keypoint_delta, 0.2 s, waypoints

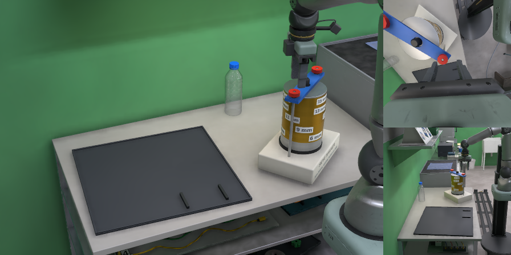R 280 705 1432, 0 100 0, 15 0 -99, 48. Camera 1761, -1 51 86, 100 2 0

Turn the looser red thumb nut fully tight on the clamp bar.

R513480470500500500500500500
